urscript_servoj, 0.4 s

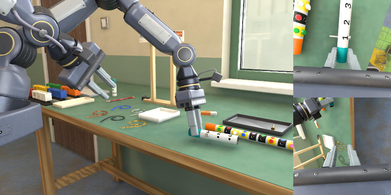R joints -29 54 21 98 -15 8 62, 388 258 174, 12 71 -70, -13 -68 -72, 26. L joints 32 47 1 74 -5 39 -29, 557 449 32, 26 -13 -96, 2 -99 14, 24. Torso joints 530. Camera 846 -232 292, -55 81 -21, 83 56 -2
servoj([-0.5137, 0.9349, 0.3745, 1.7121, -0.2556, 0.1471, 1.0828]) # right
rq_move(196) # right
servoj([0.5623, 0.8278, 0.0152, 1.3001, -0.0820, 0.6793, -0.5058]) # left
rq_move(198) # left
set_torso([0.530])

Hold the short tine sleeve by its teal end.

servoj([-0.5964, 1.1873, 0.3811, 1.6271, -0.2579, -0.2382, 1.1113]) # right
servoj([0.7289, 0.6366, 0.1181, 1.4396, -0.0825, 0.7831, -0.8147]) # left
rq_move(255) # left
